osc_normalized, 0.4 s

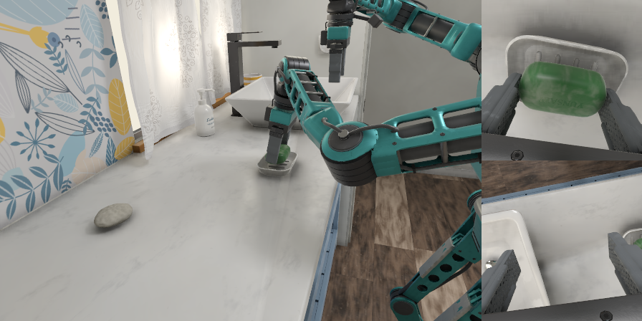R 412 -186 212, 0 0 -100, 0 100 0, 94. L 532 -1 48, 21 0 -98, 0 100 0, 82. Camera 318 737 371, 36 -84 -41, -93 -37 -6

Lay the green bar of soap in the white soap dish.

[0.000, 0.000, 0.000, 0.000, 0.000, 0.000, -1.00, 0.001, -0.003, -0.076, 0.000, 0.000, 0.000, -0.55]
